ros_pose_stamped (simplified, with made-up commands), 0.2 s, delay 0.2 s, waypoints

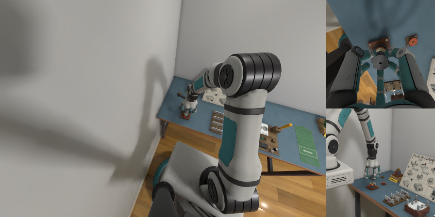R 479 239 941, -1 0 -100, 42 -91 0, 42, tips 0 -29 147, 27 -9 147, 16 24 147, -18 23 147, -37 -12 146. Base. Camera 2 217 1738, 44 21 -87, 43 -90 0
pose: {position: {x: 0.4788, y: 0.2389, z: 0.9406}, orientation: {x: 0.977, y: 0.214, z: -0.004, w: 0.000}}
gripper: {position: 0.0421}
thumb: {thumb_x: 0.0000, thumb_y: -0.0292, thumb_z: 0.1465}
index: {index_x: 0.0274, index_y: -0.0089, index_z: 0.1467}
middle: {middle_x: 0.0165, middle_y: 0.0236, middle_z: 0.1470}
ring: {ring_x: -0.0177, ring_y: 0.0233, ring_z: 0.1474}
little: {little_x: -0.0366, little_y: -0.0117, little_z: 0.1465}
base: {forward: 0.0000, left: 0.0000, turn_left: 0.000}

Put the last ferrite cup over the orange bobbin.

pose: {position: {x: 0.4790, y: 0.2378, z: 0.9385}, orientation: {x: 0.977, y: 0.213, z: -0.004, w: 0.000}}
gripper: {position: 0.0282}
thumb: {thumb_x: 0.0000, thumb_y: -0.0215, thumb_z: 0.1437}
index: {index_x: 0.0216, index_y: -0.0065, index_z: 0.1441}
middle: {middle_x: 0.0106, middle_y: 0.0176, middle_z: 0.1439}
ring: {ring_x: -0.0070, ring_y: 0.0153, ring_z: 0.1423}
little: {little_x: -0.0362, little_y: -0.0115, little_z: 0.1466}
base: {forward: -0.0005, left: -0.0003, turn_left: 0.000}
